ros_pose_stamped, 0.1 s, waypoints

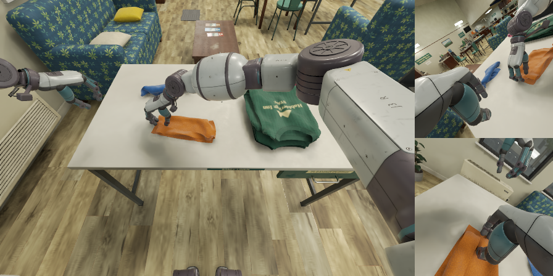R 707 224 821, 0 2 -100, 17 99 2, 32, tips 22 31 153, 30 84 154, 6 84 155. L 696 467 966, 14 -11 -98, -81 56 -18, 30, tips 21 -33 153, 30 -83 155, 6 -83 155. Base. Head 0 55. Camera 191 0 1424, 57 0 -82, 0 -100 0
right_pose: {position: {x: 0.7066, y: 0.2240, z: 0.8209}, orientation: {x: -0.084, y: -0.996, z: -0.010, w: 0.002}}
right_gripper: {position: 0.0322}
right_thumb: {thumb_x: 0.0217, thumb_y: 0.0314, thumb_z: 0.1528}
right_index: {index_x: 0.0298, index_y: 0.0841, index_z: 0.1543}
right_middle: {middle_x: 0.0059, middle_y: 0.0841, middle_z: 0.1545}
left_pose: {position: {x: 0.6956, y: 0.4672, z: 0.9656}, orientation: {x: -0.462, y: 0.883, z: -0.080, w: 0.038}}
left_gripper: {position: 0.0302}
left_thumb: {thumb_x: 0.0212, thumb_y: -0.0326, thumb_z: 0.1533}
left_index: {index_x: 0.0300, index_y: -0.0829, index_z: 0.1548}
left_middle: {middle_x: 0.0060, middle_y: -0.0835, middle_z: 0.1546}
base: {forward: 0.0000, left: 0.0000, turn_left: 0.000}
head: {pan: -0.001, tilt: 0.961}

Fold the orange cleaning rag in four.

right_pose: {position: {x: 0.7068, y: 0.2240, z: 0.8170}, orientation: {x: -0.083, y: -0.996, z: -0.011, w: 0.002}}
right_gripper: {position: 0.0264}
right_thumb: {thumb_x: 0.0216, thumb_y: 0.0354, thumb_z: 0.1529}
right_index: {index_x: 0.0298, index_y: 0.0801, index_z: 0.1543}
right_middle: {middle_x: 0.0059, middle_y: 0.0790, middle_z: 0.1545}
left_pose: {position: {x: 0.6968, y: 0.4680, z: 0.9641}, orientation: {x: -0.462, y: 0.883, z: -0.079, w: 0.037}}
left_thumb: {thumb_x: 0.0212, thumb_y: -0.0327, thumb_z: 0.1533}
left_index: {index_x: 0.0301, index_y: -0.0827, index_z: 0.1548}
left_middle: {middle_x: 0.0060, middle_y: -0.0831, middle_z: 0.1546}
base: {forward: 0.0001, left: 0.0001, turn_left: 0.000}
head: {pan: -0.001, tilt: 0.959}
